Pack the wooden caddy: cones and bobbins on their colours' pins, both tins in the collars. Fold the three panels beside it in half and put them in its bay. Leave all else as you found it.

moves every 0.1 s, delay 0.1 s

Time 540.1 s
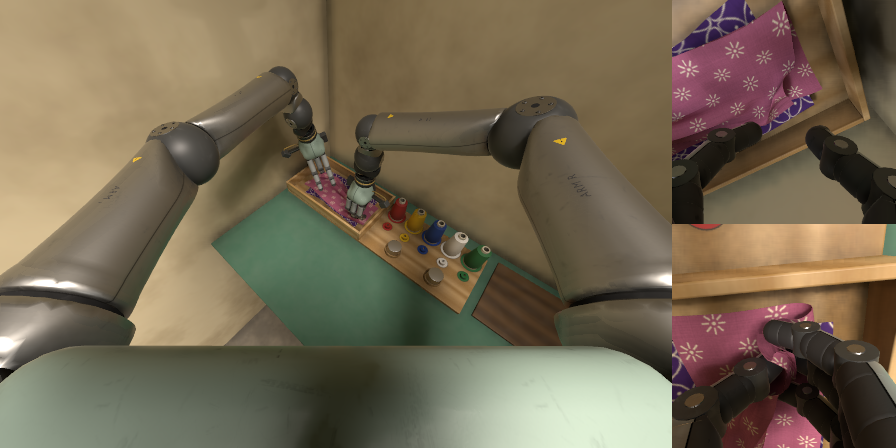C556 R521655364498600497434496425000t500491645i523496644m500508649r477496644e572550322 L486636406517595526471480594030t500524645i523397629m500477647r477397629e440560323 E500556

R498502496
hold
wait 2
R500501500t500511495i500499500m500487494r500500501
R501502500t500506497i500505501m500492495r500505501
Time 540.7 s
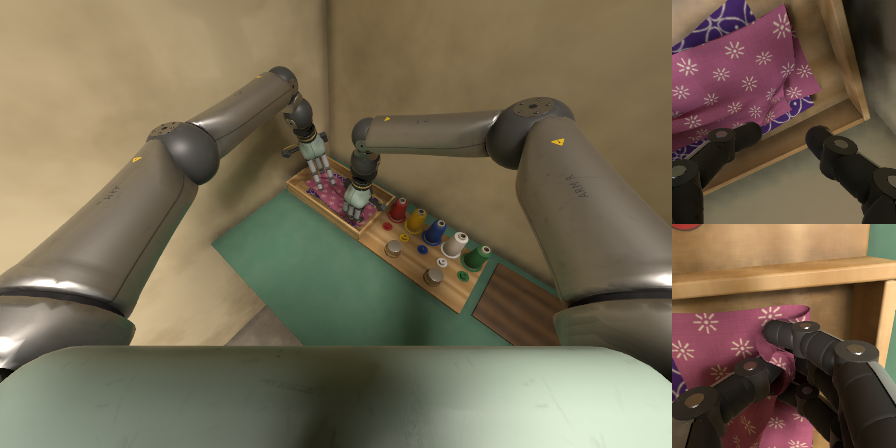C556 R519655363498600497434496425000t500491645i523496644m500508649r477496644e572551322 L486636406517595526471480594030t500524645i523397629m500477647r477397629e440560323 E500556

R501503500t500502499i500509502m500498497r500509502
R502503501501500500500t500496500i500514502m500503497r500514502
R502502501t500498501i500508502m500499498r500509502
R502501501501500499500t500494501i500508501m500502498r500508501
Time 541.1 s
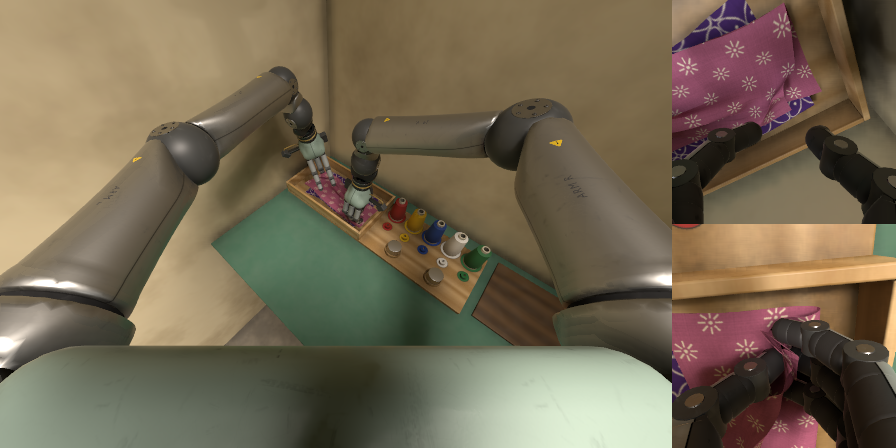C556 R520656363498600498434497425000t500491644i523504645m500509648r477504645e572551322 L486636406517595526471480594030t500524645i523397629m500477647r477397629e440560323 E500556

R501500501t500497501i500504501m500502500
R501500501501500500500t500494500i500506500m500506500r500506500
R502501501501500500500t500498500i500502500m500503500r500502500
R502501501t500495500i500505500m500505500r500505500
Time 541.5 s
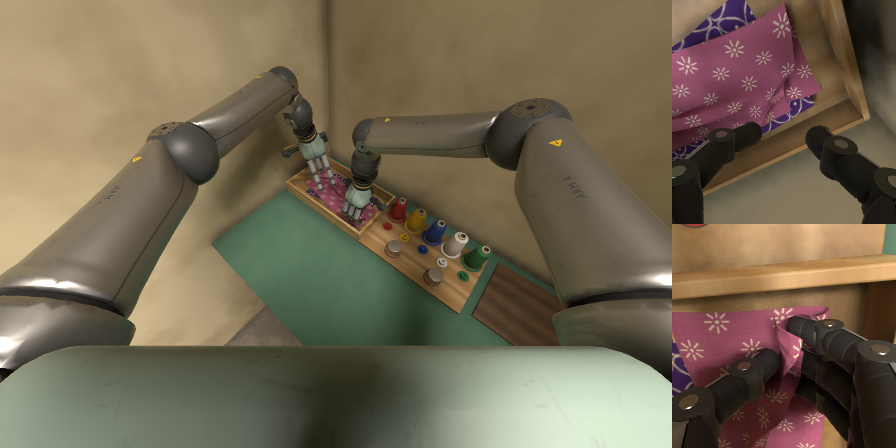C556 R521656364499600499434498425007t500487645i523512647m500512646r477512646e572551322 L486636406517595526471480594030t500524645i523397629m500477647r477397629e440560323 E500556

R502501501501500499500t500498500i500502500m500502500r500502500
R502500501t500495500i500505500m500505500r500505500
R501500501t500498500i500502500m500502500r500502500
R502500501t500495500i500505500m500505500r500505500
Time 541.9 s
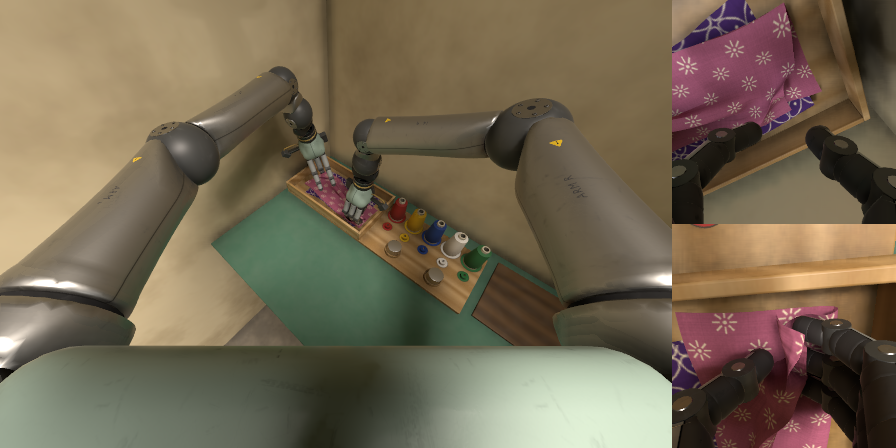C556 R521657365500600500434500425015t500483645i523516646m500516646r477516646e572551322 L486636406517595526471480594030t500524645i523397629m500477647r477397629e440560323 E500556

R502500501t500498500i500502500m500502500r500502500
R502500502t500495500i500505500m500505500r500505500
R502500501t500498500i500502500m500502500r500502500
R502501501t500495500i500505500m500505500r500505500
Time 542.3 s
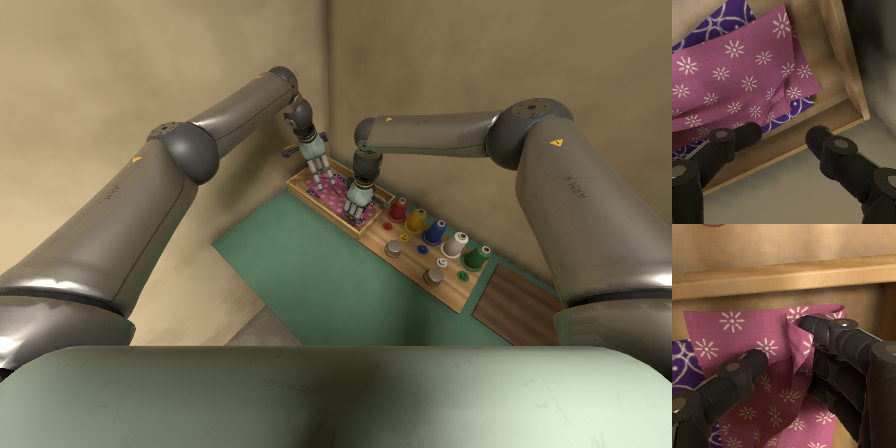C556 R522656366500600500434500425023t500479645i523519647m500520646r477520646e572551323 L486636406517595526471480594030t500524645i523397629m500477647r477397629e440560323 E500556

R501501501501500500500t500492500i500507500m500507500r500507500
Rt500491500i500508500m500508500r500508500
R500500499i500506500
hold
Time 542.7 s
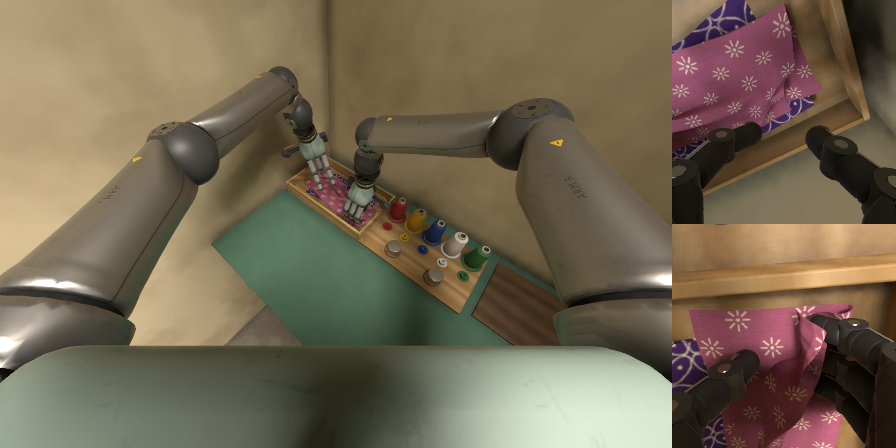C556 R523657367500600501434500425037t500472645i523526647m500527646r477527646e572551322 L486636406517595526471480594030t500524645i523397629m500477647r477397629e440560323 E500556

hold
hold
hold
hold
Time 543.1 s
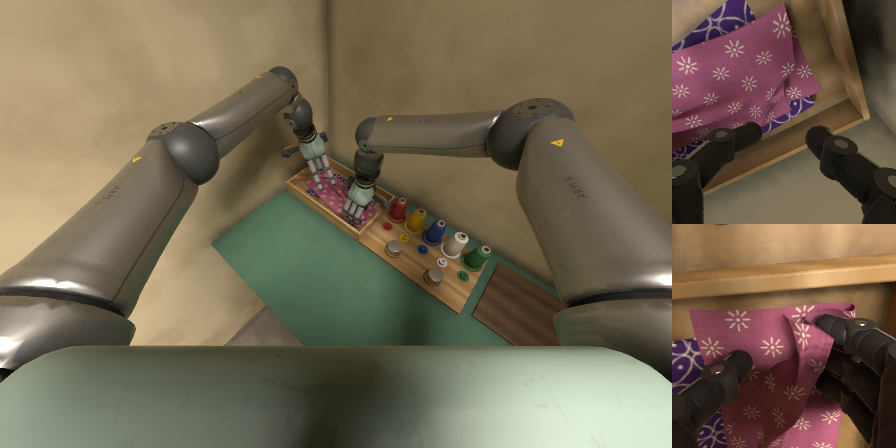C556 R523656367500600501434500425043t500469645i523530647m500530646r477530647e572551322 L486636406517595526471480594030t500524645i523397629m500477647r477397629e440560323 E500556

R500500498501500499500t500501500i500499500m500499500r500499500
R499497498504500496500
R497495498506501494500
R496495497506501494500t500502500i500498500m500498500r500498500
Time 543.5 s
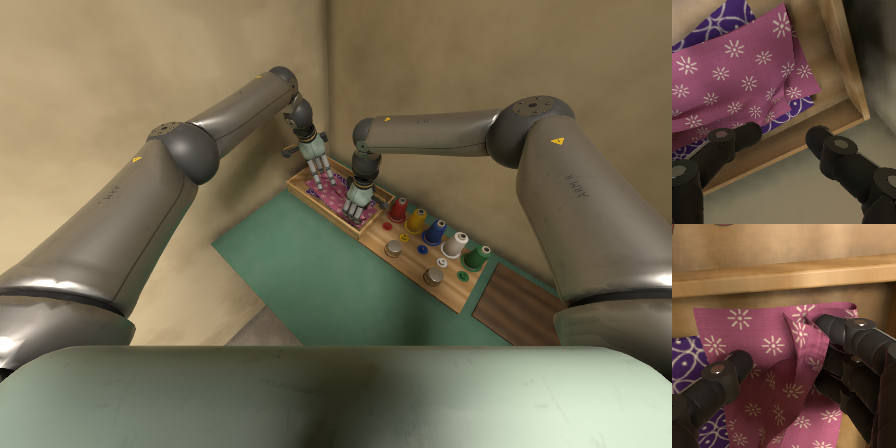C556 R522655367503600504434506425042t500469645i523529647m500529646r477529647e572550322 L486636406517595526471480594030t500524645i523397629m500477647r477397629e440560323 E500556

R496497498505500495500t500503499m500499500r500499500
R496497499504500496500t500507498i500496499m500497499r500497499
R496497499503500497500t500502500i500499500m500499500r500499500
R496498500503500498500t500504499i500498500m500498500r500498500
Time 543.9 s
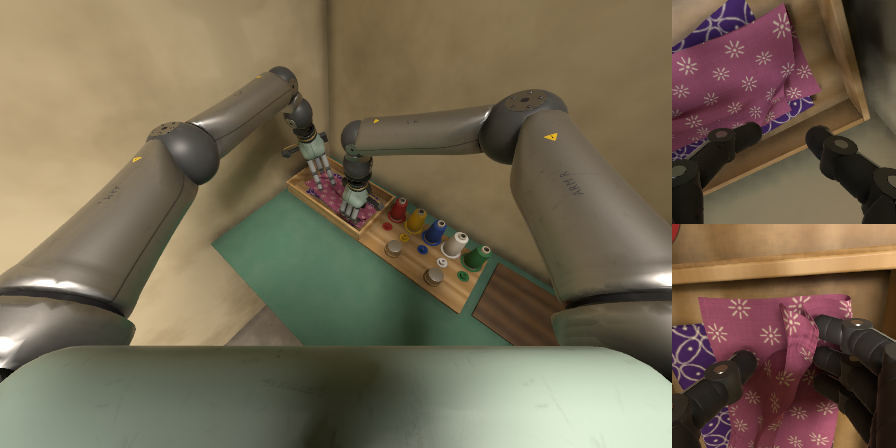C556 R521654367510599511434515426037t500473644i523526646m500527646r477527646e568549323 L486636406517595526471480594030t500524645i523397629m500477647r477397629e440560323 E500556

R495499500502500498500t500500501m500500501r500499501
R494500500i500499500r500500501
R494500501t500504500i500498500m500498500r500498500
R495501502498500502500t500501500
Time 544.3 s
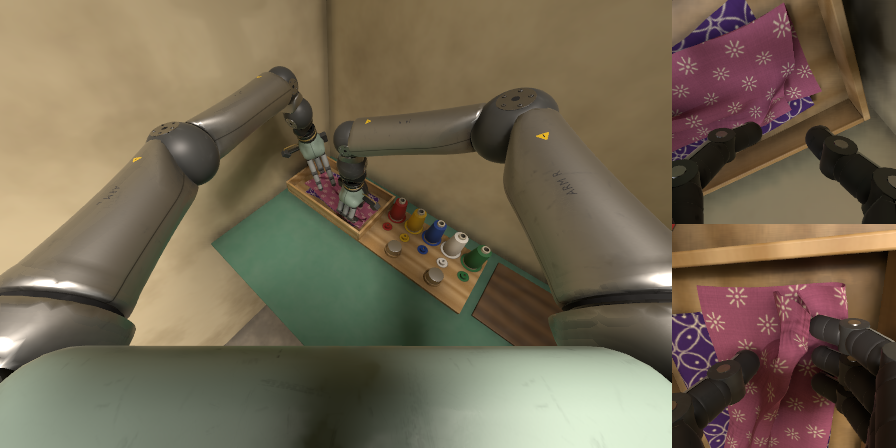C556 R519653367513598514435519427036t500474645i523525646m500527647r477526647e565548323 L486636406517595526471480594030t500524645i523397629m500477647r477397629e440560323 E500556

R496502502497500503500i500500501m500499500r500499500
R497503502495500505500t500504499i500498499m500498499r500497499
R497504502493500507500t500503500i500497500m500497500r500497500
R499504502492500507500t500501500i500499500m500499500r500499500
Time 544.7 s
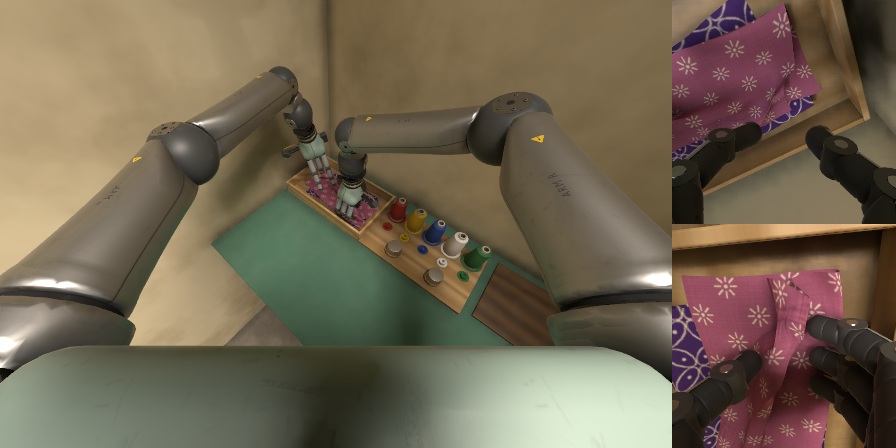C556 R517654368507600507434510426031t500476644i523524646m500525646r477524646e564549323 L486636406517595526471480594030t500524645i523397629m500477647r477397629e440560323 E500556

R500505500493500507500t500504499i500497500m500497500r500498500
R501504500494500506500t500510497i500494499m500495499r500495499
R502504500495500504500t500512496i500493498m500494498r500493498
R501503500497500502500t500510497i500494499m500494499r500494499
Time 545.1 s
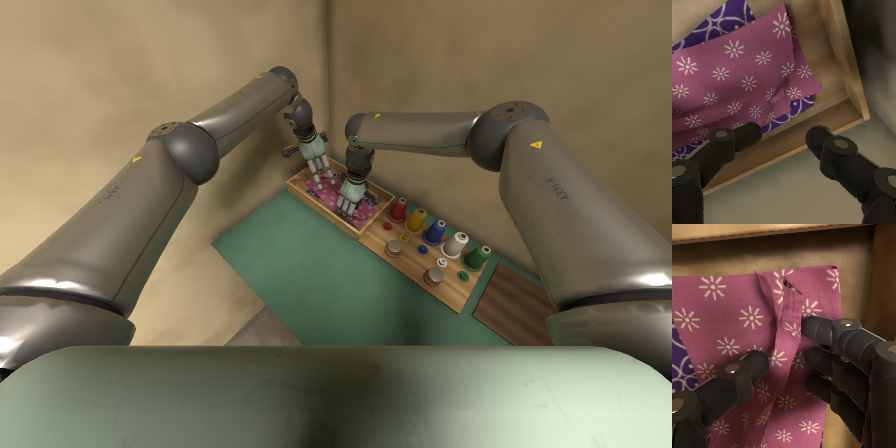C556 R516656369497600497433496426021t500482643i523519646m500521646r477520646e566552323 L486636406517595526471480594030t500524645i523397629m500477647r477397629e440560323 E500556

R500503499499500501500t500505499
Rt500500501m500499500
R500502498t500498502m500500501
R500502499t500497502i500500501r500500501
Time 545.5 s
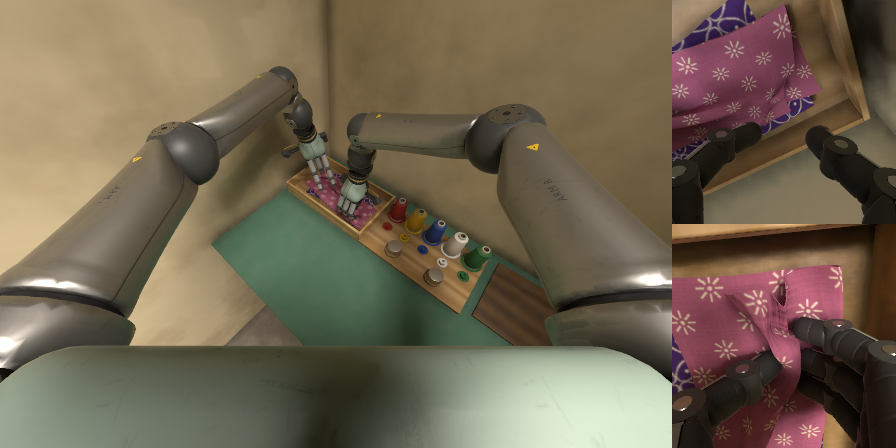C556 R516656369496600495433493426011t500488642i523515645m500517645r477516645e565553323 L486636406517595526471480594030t500524645i523397629m500477647r477397629e440560323 E500556

R500503499t500497502i500501501r500501501
hold
R501502499t500498501
hold
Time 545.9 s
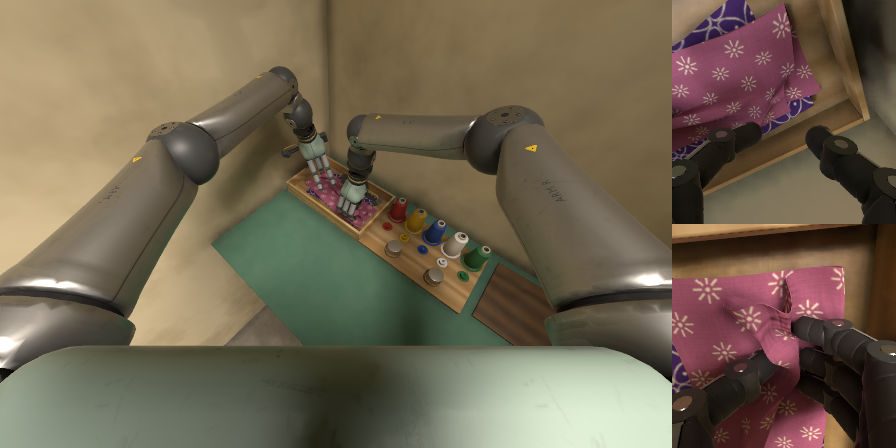C556 R516657369496600495433493426013t500486644i523516646m500517646r477516646e565554323 L486636406517595526471480594030t500524645i523397629m500477647r477397629e440560323 E500556

Rt500498501
R500500499
hold
R500501499
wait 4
R501501499499500501500t500497501i500501501m500501501
R502501500t500495501i500503501m500502501r500502501
R502501501t500493501i500504500m500503500r500504500
